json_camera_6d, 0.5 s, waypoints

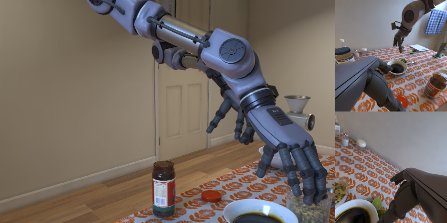R 213 126 549, 1 98 18, 55 14 -82, 96, tips 15 -12 123, 26 105 124, 5 106 125, -16 106 122, -40 102 103. L 155 58 841, -46 87 -21, -59 -12 80, 96, tips 15 9 124, 26 -102 126, 5 -103 125, -16 -102 122, -38 -96 106. Base. Camera 380, -1 -98 -18
{"right": {"position": [0.213, 0.126, 0.549], "rotation": [0.832, -0.104, 0.545, 0.554, 0.145, -0.820], "gripper": 0.096, "thumb": [0.015, -0.012, 0.123], "index": [0.026, 0.105, 0.124], "middle": [0.005, 0.106, 0.125], "ring": [-0.016, 0.106, 0.122], "little": [-0.040, 0.102, 0.103]}, "left": {"position": [0.155, 0.058, 0.841], "rotation": [-0.663, -0.486, -0.570, -0.593, -0.123, 0.795], "gripper": 0.096, "thumb": [0.015, 0.009, 0.124], "index": [0.026, -0.102, 0.126], "middle": [0.005, -0.103, 0.125], "ring": [-0.016, -0.102, 0.122], "little": [-0.038, -0.096, 0.106]}, "base": [0.000, 0.000, 0.000]}

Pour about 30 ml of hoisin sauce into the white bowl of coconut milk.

{"right": {"position": [0.212, 0.126, 0.549], "rotation": [0.832, -0.105, 0.545, 0.555, 0.145, -0.819], "gripper": 0.096, "thumb": [0.015, -0.012, 0.123], "index": [0.026, 0.105, 0.124], "middle": [0.005, 0.106, 0.125], "ring": [-0.016, 0.106, 0.122], "little": [-0.040, 0.102, 0.103]}, "left": {"position": [0.086, 0.106, 0.799], "rotation": [-0.444, -0.762, -0.470, -0.615, -0.123, 0.779], "gripper": 0.096, "thumb": [0.015, 0.009, 0.124], "index": [0.026, -0.102, 0.126], "middle": [0.005, -0.103, 0.125], "ring": [-0.016, -0.102, 0.122], "little": [-0.039, -0.100, 0.104]}, "base": [0.000, 0.000, 0.000]}
